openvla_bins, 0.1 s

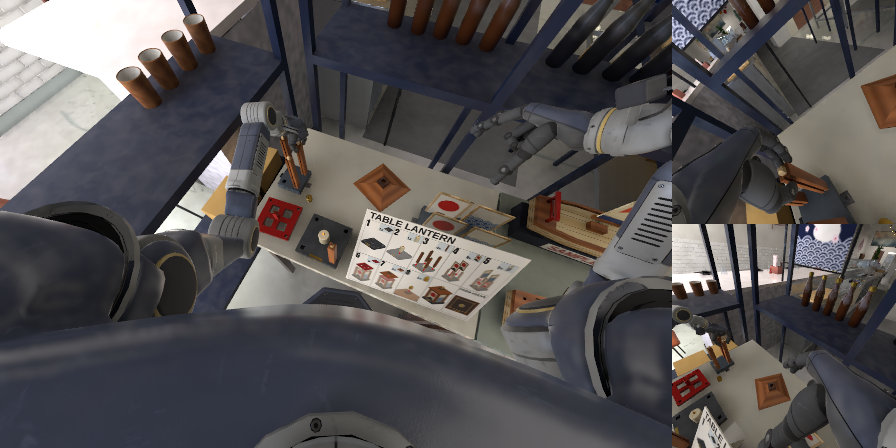R 293 -137 432, -50 35 79, -4 -92 39, 96, tips 15 -12 123, 24 105 124, 6 106 125, -10 40 67, -22 39 60. L -131 -277 785, 0 38 92, -40 85 -35, 24, tips 15 -26 124, 24 -66 125, 7 -64 125, -10 -40 66, -22 -39 59. Base. Head 8 67. Camera 806, 0 -39 -92

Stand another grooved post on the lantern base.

128 128 128 128 128 128 255 128 128 128 128 128 128 128 128 128 128 128 128 128 128 128 128 128 128 128 128 128 45 128 127 128 128 129 128 128 130 128 128 128 128 128 128 128 128 128 128 128 128
